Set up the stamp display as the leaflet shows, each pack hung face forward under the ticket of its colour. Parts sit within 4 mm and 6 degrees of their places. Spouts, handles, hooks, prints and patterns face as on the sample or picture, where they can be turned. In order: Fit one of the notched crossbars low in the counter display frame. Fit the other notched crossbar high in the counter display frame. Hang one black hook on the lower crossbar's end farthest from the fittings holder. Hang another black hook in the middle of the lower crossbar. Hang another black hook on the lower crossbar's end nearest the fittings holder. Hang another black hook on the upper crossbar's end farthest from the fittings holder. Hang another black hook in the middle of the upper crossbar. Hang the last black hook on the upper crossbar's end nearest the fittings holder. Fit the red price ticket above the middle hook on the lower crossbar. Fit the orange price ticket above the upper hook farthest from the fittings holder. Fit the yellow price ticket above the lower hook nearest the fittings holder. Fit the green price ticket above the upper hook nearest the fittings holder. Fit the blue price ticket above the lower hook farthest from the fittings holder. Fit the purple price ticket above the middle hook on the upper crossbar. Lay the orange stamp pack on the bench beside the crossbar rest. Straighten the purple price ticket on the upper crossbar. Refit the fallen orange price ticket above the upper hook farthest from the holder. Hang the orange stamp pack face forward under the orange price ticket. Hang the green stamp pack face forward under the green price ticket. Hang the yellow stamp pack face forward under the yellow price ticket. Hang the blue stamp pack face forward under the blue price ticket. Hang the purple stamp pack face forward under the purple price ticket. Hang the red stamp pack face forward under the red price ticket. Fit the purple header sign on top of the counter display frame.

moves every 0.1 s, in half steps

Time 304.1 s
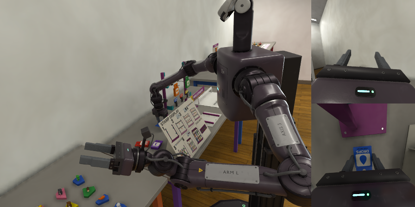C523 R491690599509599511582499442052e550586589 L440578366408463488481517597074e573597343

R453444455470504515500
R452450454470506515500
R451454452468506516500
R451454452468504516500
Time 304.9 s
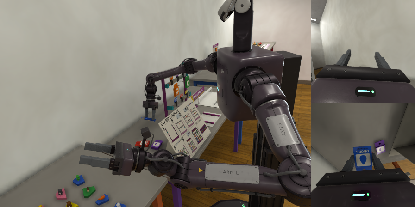C523 R468667578482591462578489439052e551583590 L440578366408463488481517597074e573597343

R455456454466504517500
R454452457468504516500
R454450457468504516500
R456452456468504516500
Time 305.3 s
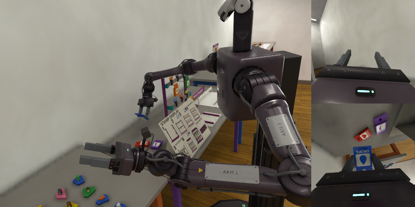C523 R458657568470575441578484440052e548585588 L440578366408463488481517597074e573597343

R456452456468506516500
R456450456468506516500
R456450456468504516500
R454448457468504516500
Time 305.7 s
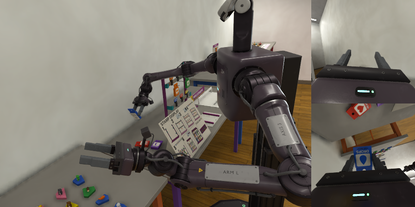C523 R447647559460555426578479442052e545587586 L440578366408463488481517597074e573597343

R454446457468506516500
R454448457468506516500
R460452463471504514500
R469460470478504513500
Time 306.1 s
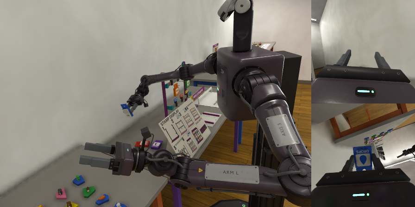C523 R437636551452532418579475444052e541591582 L440578366408463488481517597074e573597343

R483476482488502507500
hold
hold
hold
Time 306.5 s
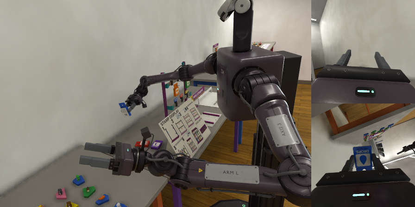C523 R435634549452529417579474445052e540592581 L440578366408463488481517597074e573597343

hold
B500501500
B501508499
B501519496
